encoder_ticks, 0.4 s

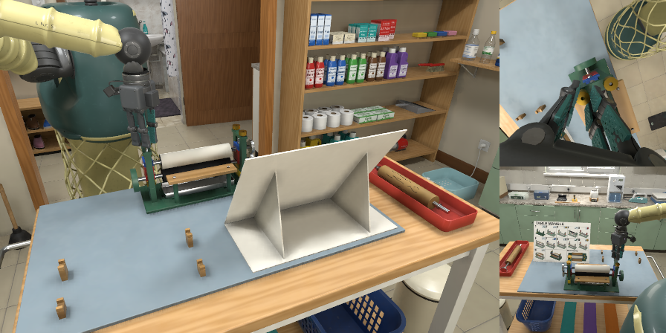R joints 123 39 61 116 -69 -75 -145, 640 -112 1080, -1 -1 -100, -53 85 0, 20. Torso joints 664. Base. Camera 1475 -445 1439, -68 57 -46, 64 77 0
3452,2495,2745,3370,1265,1196,401,20,664,0,0,2048

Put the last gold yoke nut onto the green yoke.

3444,2492,2736,3370,1254,1208,403,12,664,0,0,2048
